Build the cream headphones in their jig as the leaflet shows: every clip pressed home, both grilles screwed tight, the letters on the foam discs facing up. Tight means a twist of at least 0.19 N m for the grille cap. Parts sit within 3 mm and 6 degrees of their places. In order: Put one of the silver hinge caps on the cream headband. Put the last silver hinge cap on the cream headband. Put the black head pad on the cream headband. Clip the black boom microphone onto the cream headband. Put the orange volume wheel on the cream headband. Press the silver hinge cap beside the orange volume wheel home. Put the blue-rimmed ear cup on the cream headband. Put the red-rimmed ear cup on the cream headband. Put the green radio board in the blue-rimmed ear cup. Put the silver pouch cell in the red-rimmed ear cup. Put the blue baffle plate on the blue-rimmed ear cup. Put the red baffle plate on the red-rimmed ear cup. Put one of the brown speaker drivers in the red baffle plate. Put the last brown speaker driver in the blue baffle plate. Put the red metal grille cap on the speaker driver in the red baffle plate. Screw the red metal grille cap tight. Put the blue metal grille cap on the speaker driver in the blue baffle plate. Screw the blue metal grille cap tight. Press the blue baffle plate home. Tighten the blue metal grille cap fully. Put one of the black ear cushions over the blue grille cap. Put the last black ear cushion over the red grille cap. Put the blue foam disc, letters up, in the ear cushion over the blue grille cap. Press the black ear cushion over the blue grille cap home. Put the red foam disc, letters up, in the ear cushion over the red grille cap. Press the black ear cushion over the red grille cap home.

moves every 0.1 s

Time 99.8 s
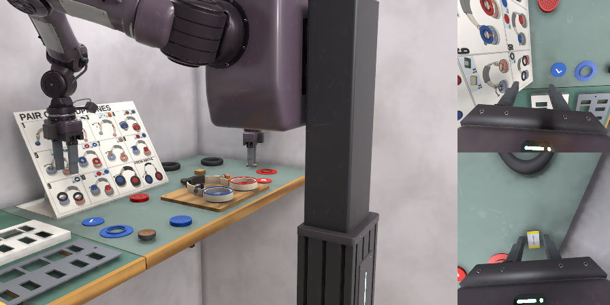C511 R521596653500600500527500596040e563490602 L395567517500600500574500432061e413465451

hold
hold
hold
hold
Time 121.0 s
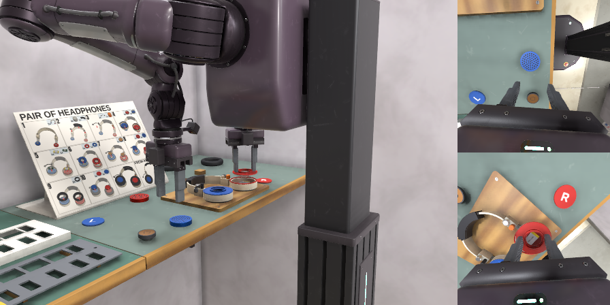C511 R510582572500600501598500518045e573490599 L463578492500600500574500433057e411477452

R497505488
R500505495
hold
R500501499
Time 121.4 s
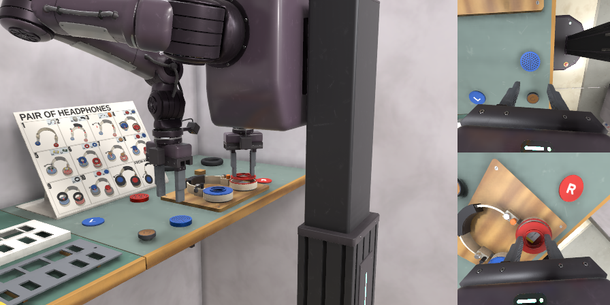C511 R509585569500600500598500518045e570491600 L464578492500600500574500433057e411477452

hold
R500499499
hold
hold
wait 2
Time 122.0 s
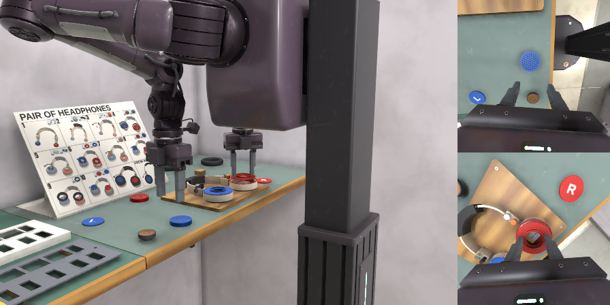C511 R509585569500600500598500518045e570491600 L464578492500600500574500433057e411477452

R500501499
R500503499
R501505498
R501506499
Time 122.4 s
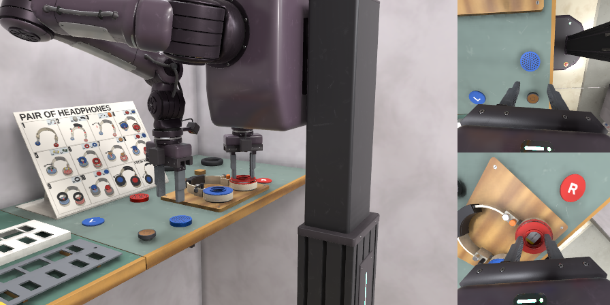C511 R509586569500600500598500518045e570491600 L463578492500600500574500433057e411477452

R500506499
R500505499
R500504499
hold
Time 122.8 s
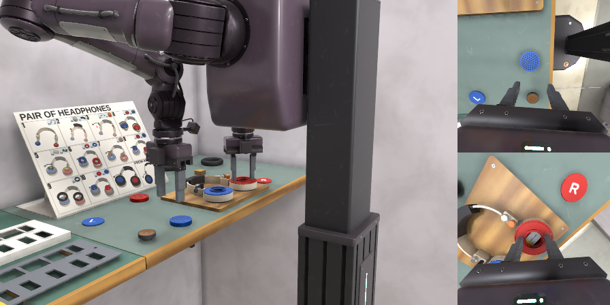C511 R509588569500600500598500518045e570491600 L464578492500600500574500433057e411477452

hold
R500502499
R500501499500500500514
R500501499500500500510
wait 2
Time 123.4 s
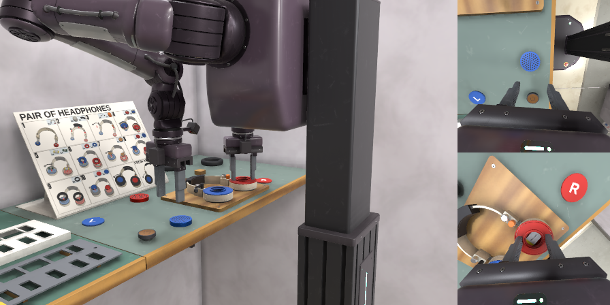C511 R509588569500600500598500518049e570492600 L464578492500600500574500433057e411477452

hold
hold
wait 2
R499490499
R494481502
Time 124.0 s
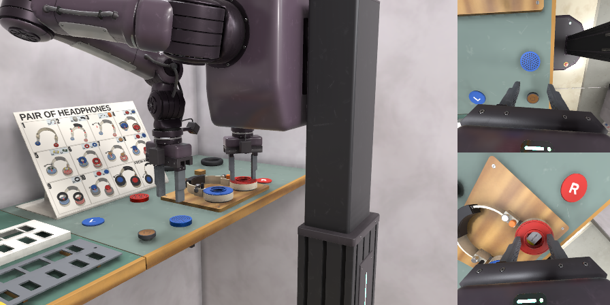C511 R509586569500600500598500518055e570491600 L463578492500600500574500433057e411477452

R480479509
R464483516
R454492521
R451501522
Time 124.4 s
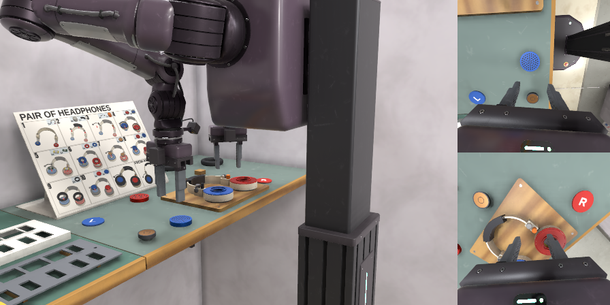C511 R495580576500600500598500518055e559490602 L464578492500600500574500433057e411477452

R452506522500501500500e455499504
R453507522e455499501
R454507522
R458508519
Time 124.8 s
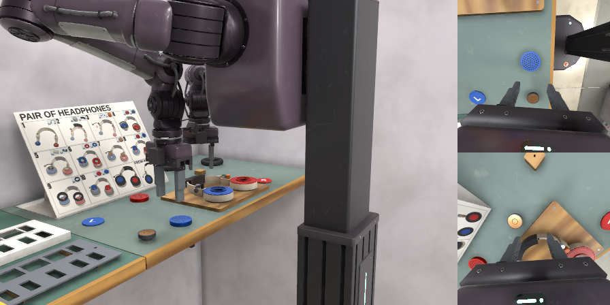C511 R473583586500600499599500517055e540490603 L463578492500600500574500433057e411477452

R469510515501500500500
R480510509
R491508504
R498506500
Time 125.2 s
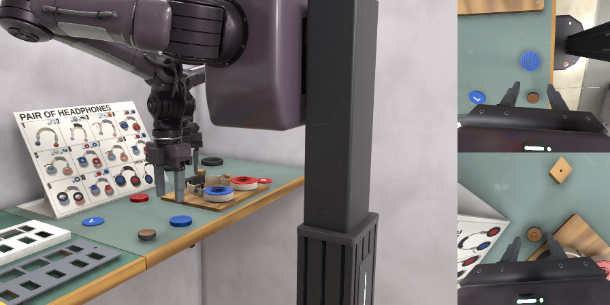C511 R463588591501600500598499517055e531492601 L463578492500600500574500433057e411477452

R501503499
hold
R501500499
hold
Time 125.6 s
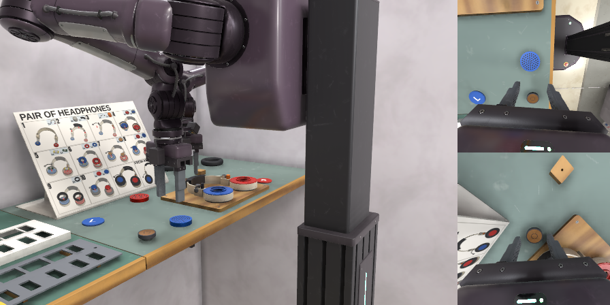C511 R463589591500600500599500517055e531493601 L464578492500600500574500433057e411477452

hold
hold
hold
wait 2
R501505499
